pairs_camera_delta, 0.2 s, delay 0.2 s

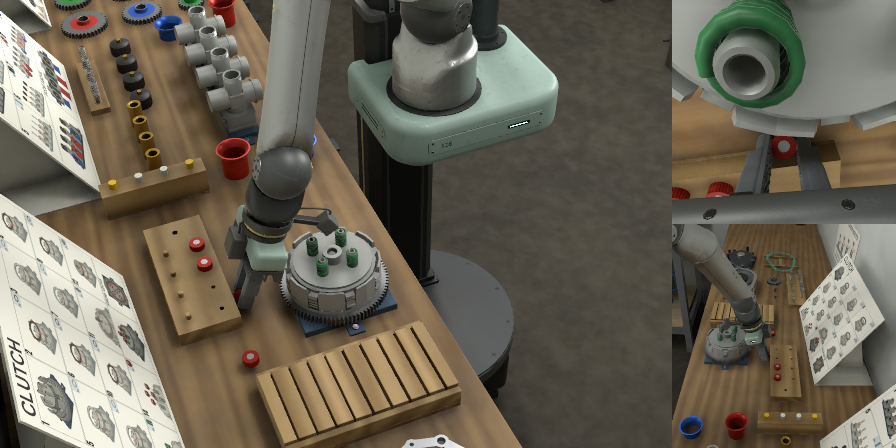R -133 100 1378, -28 76 58, 28 64 -71, 21. Base. Camera 1024, -5 -73 -68

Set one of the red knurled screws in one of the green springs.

position x=-1 y=-28 z=-26 rotation rx=+2.1 ry=-0.4 rz=-7.7 grip=-21 | base forward=+0 left=+0 turn_left=+0.0
